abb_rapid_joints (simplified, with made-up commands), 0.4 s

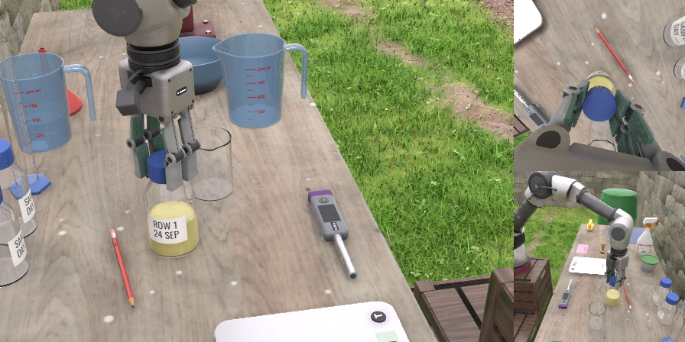R joints 107 36 77 0 66 119, 10 -677 132, 0 -1 -100, -71 -70 1, 44. Camera 825 -664 608, -85 11 -52, 15 99 -3
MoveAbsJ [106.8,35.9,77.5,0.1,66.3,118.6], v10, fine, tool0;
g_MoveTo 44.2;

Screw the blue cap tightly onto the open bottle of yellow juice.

MoveAbsJ [106.8,36.9,78.9,0.3,64.0,131.2], v30, fine, tool0;
g_MoveTo 25.9;
